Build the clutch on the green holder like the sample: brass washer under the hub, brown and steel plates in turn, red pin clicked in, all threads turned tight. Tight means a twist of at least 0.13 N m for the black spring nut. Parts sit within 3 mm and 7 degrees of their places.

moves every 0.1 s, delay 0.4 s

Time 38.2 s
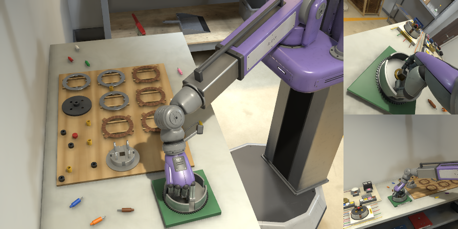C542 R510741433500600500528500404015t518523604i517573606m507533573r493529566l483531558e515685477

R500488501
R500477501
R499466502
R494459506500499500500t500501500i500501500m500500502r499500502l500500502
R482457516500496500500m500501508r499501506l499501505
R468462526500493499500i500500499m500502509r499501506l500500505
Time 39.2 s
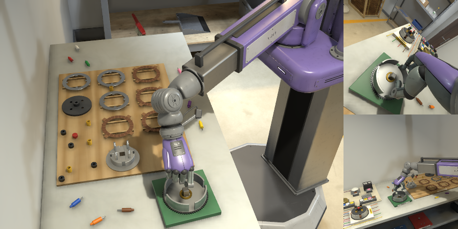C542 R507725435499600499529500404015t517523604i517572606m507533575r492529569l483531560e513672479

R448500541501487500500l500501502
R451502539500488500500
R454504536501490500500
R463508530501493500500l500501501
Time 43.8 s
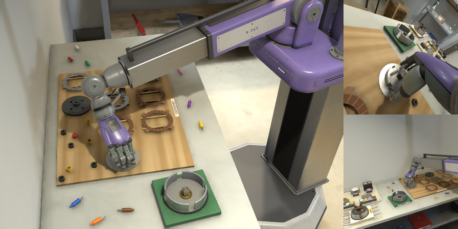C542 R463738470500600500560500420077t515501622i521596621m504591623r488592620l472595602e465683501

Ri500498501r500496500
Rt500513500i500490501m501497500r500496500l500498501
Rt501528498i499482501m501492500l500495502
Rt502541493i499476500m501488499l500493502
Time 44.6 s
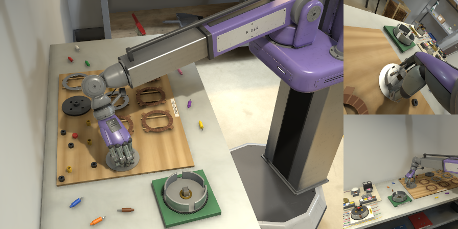C542 R463738470500600500560500420071t515503622i521588623m504589623r488584620l472588605e465683501

hold
hold
hold
R500497501m501487499r501495499
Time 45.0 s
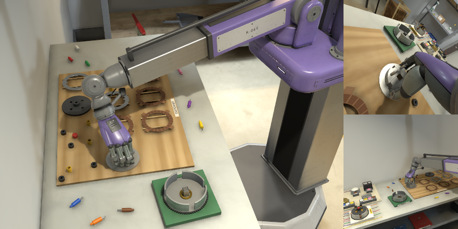C542 R463737470500600500560500420070t515505623i521589623m504589623r487583620l472583606e465683501

R500495501
R501490501
R502484501
R504475499
R507468496500499500500
R516465489
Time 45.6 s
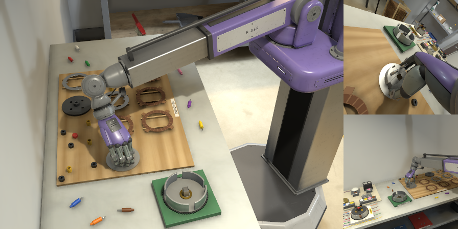C542 R462737470500600500560500420070t516505623i521589623m504589623r487582619l472583606e465683501

R527466481500498500500t500539491r501495500
R540474471500498500500
R548482465500497500500
R553491462500497500500
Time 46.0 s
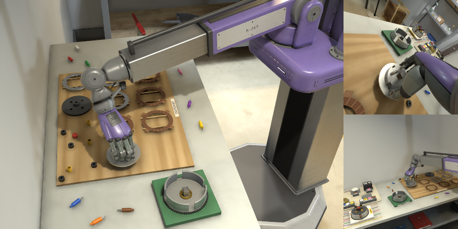C542 R464729469500600500560500420070t517505623i521589623m504589623r487582619l472583606e466676500

R554496462499497500500
R553499462499497499500
R550499464499497499500
R544501468
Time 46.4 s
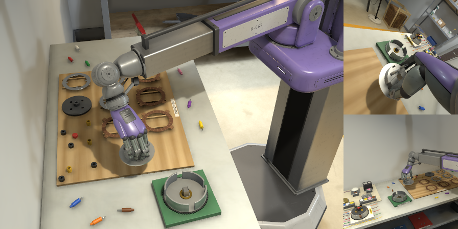C542 R477719458499600500563501422070t516505623i521589623m504590623r488582619l472583606e479667491

R538504474499498500500
R527508482
R517511489
R508508495
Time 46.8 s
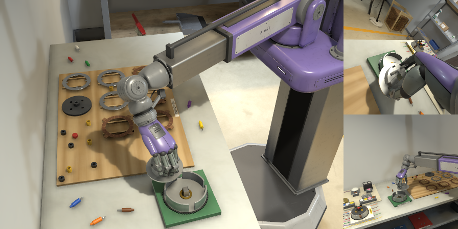C542 R495719445500600500566500425070t516505623i521589623m504590623r488582619l472583606e496667478

R504503499t499539491m500486498
R502499501500500500500
R501498501
hold
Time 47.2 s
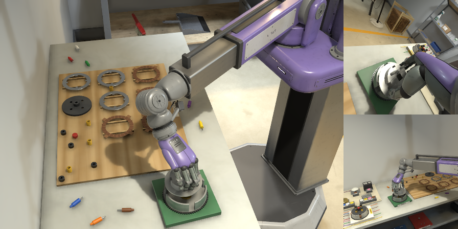C542 R509722434500600500567500426070t516505623i521589623m504590623r488582619l472583606e505670471

hold
hold
hold
hold
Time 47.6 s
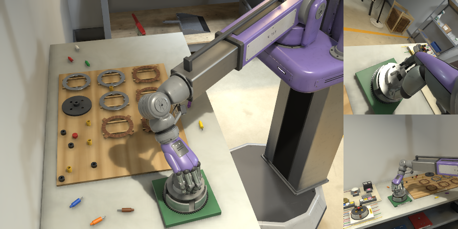C542 R510724434500600500567500426070t515505623i521589623m504589623r487582619l472583606e506671470

R501499501499500501500
R502500500498500504500
R503502500498501505500
R502503500
R501504501
R500505501
R501505502
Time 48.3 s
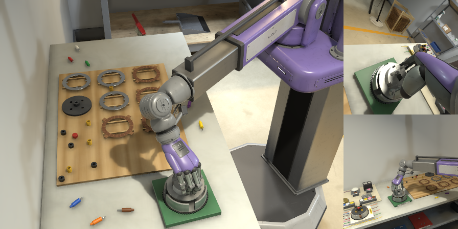C542 R510724433497600499567501426070t515505623i521589623m504589623r487582619l472583606e507672470

R501504502
R500503501
R500504501
R500504501
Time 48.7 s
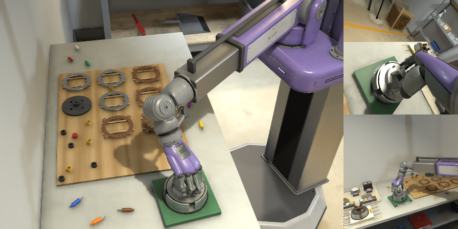C542 R511727433495600498567502425070t515505623i521589623m504589623r487582619l472583606e509673471

R501504501
R500504501
R500504502
R500504502
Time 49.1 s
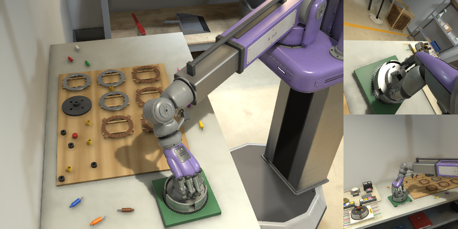C542 R511730433495600498567502426070t515505623i521589623m504590623r487582619l472583606e509675471

R501504501
R501503501
hold
hold
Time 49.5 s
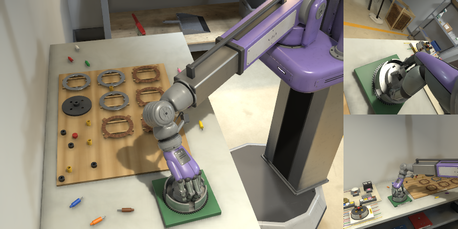C542 R511732433495600498567502426070t515505623i521589623m504590623r487582619l472583606e509677471

R500498501
Rt501538491
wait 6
R500499501t501528496i499481500m500491499r501496500
R500500501t500508500i500495501m500497500r500499500
R501501502t500499500i500501500m500501500r500501500
R501501502l500501500
Rm500501500r500501500l500502500
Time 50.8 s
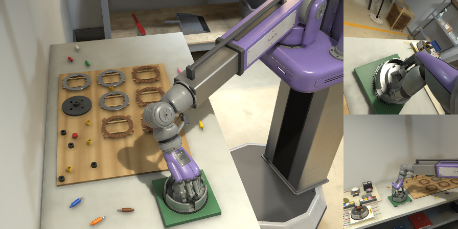C542 R511733433495600498567502425070t515505623i521589623m504590623r487582619l472583606e509679470

Rt500500499i500501500m500501500r500501500
Rt500498499i500503499m500503500r500503500l500503499
Rt500494499i500506499m500506500r501510500l500506498
Rt500495500i500504499m500506500r500511500l500507497
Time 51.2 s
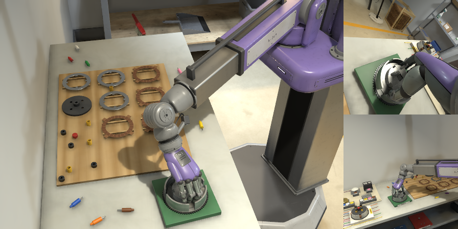C542 R511733433495600498567502425074t515502623i522591622m504591623r487584619l472584606e509679471

Ri499501500m500507500r500507500l500506498
Rt500495499m501508499l500504498
Rm501503499
Rt500502500i500499501m500500499r500498500l500499500
Rt501509500i500495501m500498500r500495500l500497501
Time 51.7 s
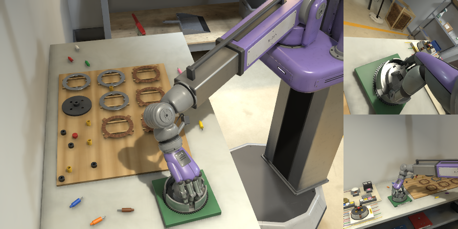C542 R511733433495600498567502425076t515502623i522595622m504593623r488593619l472590604e509679471

R500498501t501512500i500494501m500497500
R500493501t500503500i500499500m500499500
R500487501t500498500i500501500r500497500l501497501
R500481501
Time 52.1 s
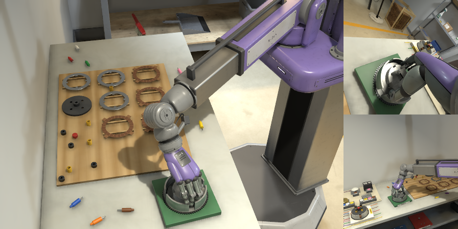C542 R511733433495600498567502425075t515503622i521594622m504592623r487594619l472593603e509679471

R500481501t500498500m500502500r500505500l500503499
R500487501t500497499i500501500l500505498
R501494501
Rl500502499
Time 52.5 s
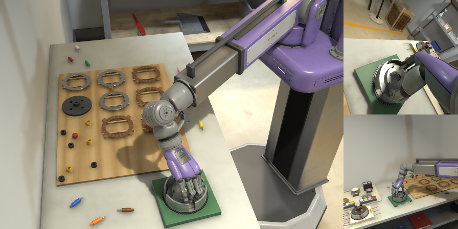C542 R511730433495600498567502426073t515504623i521593622m504592623r487589619l472590604e509677471

Rt500499500
Rl500499501
Rm500499500
Rt500497500i498503499m500486499r500493500l500497501
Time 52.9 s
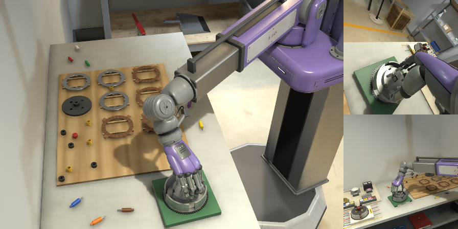C542 R511726433495600498567502425078t515501622i521594622m504594623r487594619l472594602e509673471

Rt500493500i496506498m500463489r500469495l502482504
Rt500491500i495508497m501452476r502450480l505462497
Rt500492500m502459468r504449464l508450479
Rm502478476l507460470
R497499503500500501500r504478473
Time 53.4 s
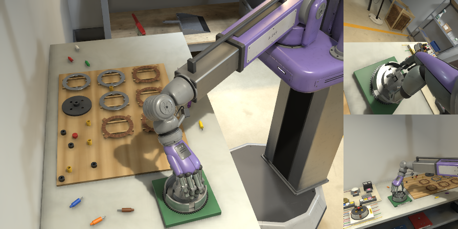C542 R511726433495600498567502425078t515501622i521594622m504593623r487594619l472593603e509673471

Rm501498494l503493484
Rt500501500m500499497r500497492
R500496504t500504500i500497501l502498495
R499490511500500499500t500508500i500494502l501499498
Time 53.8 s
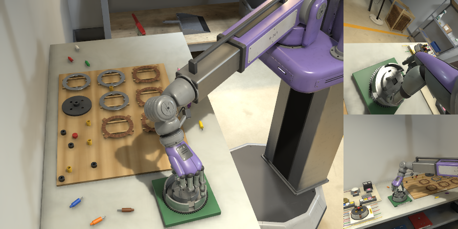C542 R512727433495600498567502426065t515491622i516603619m506539593r490540595l479540588e509673470

R497487523501499498500t500510500i500491503
R494488536502498498500t500510500i499490502
R492492549502497498500t500510495i499489495
R489495559502497497500t500511488i499500500
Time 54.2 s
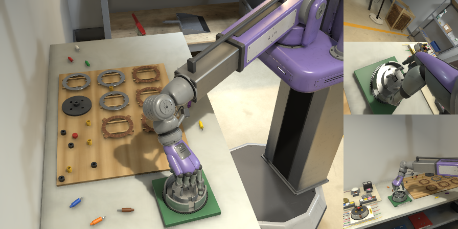C542 R510726433495600498567502426063t515492622i516602619m506537587r491532579l481533572e509673471

R489498565503496496500t500509487i500507499
R488499566503496497500t501509490
R488499567503495497500t501507494i501503500
R488499567504495496500i501501500
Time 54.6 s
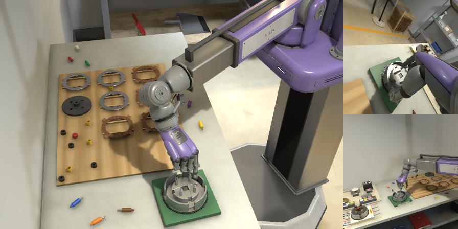C542 R508722446497600500569502427044t515504621i515590621m506536587r491531578l481532571e507669481

R488502566505495495500t501505497
R487507566506495495500t500503499i500495501
R489516559507496495500t500509498i500482502m500499497r500499497l501500497
R491527548508497494500t500501499i500498500m501500500r500500499l501500500
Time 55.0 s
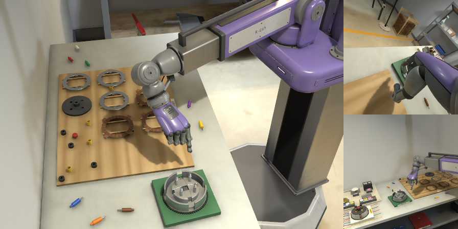C542 R504722471501600502572501431035t516517607i515597620m506536587r491531578l481532571e502670501

R494532532507497495500i500501500m500500501
R496530517506498496500i500502495r500501501
R499521506504499498500t500499500i500493490
R500511501i500490485
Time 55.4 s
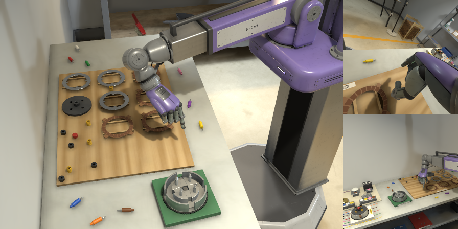C542 R500725496507599508576500436026t517522605i515590622m506536586r491531578l481532570e495673518

R500503501i501490487
Ri501490492
R500500501t501508498i501492501m500499498r500499498l501500499
Rt500499500i500501499m500501500r500499500l500501500
